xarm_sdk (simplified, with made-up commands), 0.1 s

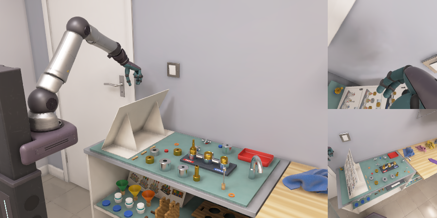R 696 72 314, -4 -12 -99, 97 -26 0, 38, tips 15 21 125, 24 73 125, 6 73 125, -10 40 66, -21 39 59. Base. Camera -609 -1068 724, 77 55 -32, 58 -82 -1
arm.set_servo_cartesian([696.3, 71.8, 313.8, -179.8, 7.2, 75.0])
arm.set_gripper_position(332)
arm.move_thumb(15.2, 20.5, 124.6)
arm.move_index(23.6, 73.1, 125.4)
arm.move_middle(5.8, 73.0, 125.3)
arm.move_ring(-10.2, 40.2, 66.1)
arm.move_little(-21.2, 39.1, 59.4)
base.move(0.0, 0.0, 0.0)

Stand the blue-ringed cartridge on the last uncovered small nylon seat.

arm.set_servo_cartesian([696.7, 71.9, 313.5, -179.7, 7.1, 75.1])
arm.set_gripper_position(333)
arm.move_thumb(15.4, 20.5, 123.9)
arm.move_index(23.6, 73.1, 125.3)
arm.move_middle(5.8, 73.1, 125.2)
arm.move_ring(-10.3, 40.0, 66.1)
arm.move_little(-20.8, 39.1, 59.5)
base.move(0.4, 17.0, 0.0)
